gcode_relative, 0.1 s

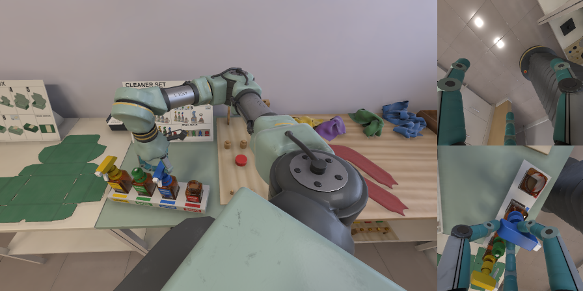R 421 -209 199, 3 -5 -100, -47 88 -6, 29, tips 0 -28 145, 18 11 146, -16 10 146. L 304 430 349, 0 0 -100, 50 -87 0, 142, tips 0 82 147, 71 -41 147, -71 -41 147. Base. Head -52 47. Camera 74 -61 657, 41 -54 -74, -79 -61 0

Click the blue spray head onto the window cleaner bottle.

T1 G91 G1 X0.0 Y-0.2 Z-3.3 A0.0 B0.0 C0.0 S14.3
